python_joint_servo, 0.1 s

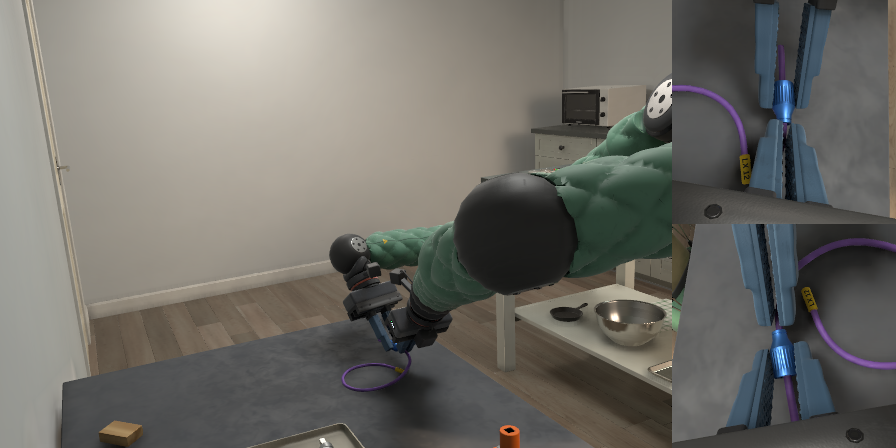R joints 27 52 -32 103 -83 94 -83, 648 -316 35, -31 56 -77, 88 47 -1, 18. L joints 87 11 -115 106 48 -31 -135, 630 -277 43, 18 -63 -75, -96 -28 0, 5. Torso joints 726. Base. Camera 830 899 572, -7 -97 -23, -99 9 -8
right.servo_j([0.471, 0.902, -0.567, 1.798, -1.452, 1.647, -1.457])
right.gripper.move(0.018)
left.servo_j([1.522, 0.192, -2.009, 1.845, 0.841, -0.548, -2.348])
left.gripper.move(0.005)
torso.move(0.726)
base.move(0.000, 0.000, 0.000)

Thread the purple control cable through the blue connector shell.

right.servo_j([0.471, 0.901, -0.568, 1.803, -1.452, 1.645, -1.451])
right.gripper.move(0.000)
left.servo_j([1.523, 0.188, -2.008, 1.841, 0.844, -0.547, -2.349])
left.gripper.move(0.000)
base.move(0.000, 0.000, -0.001)
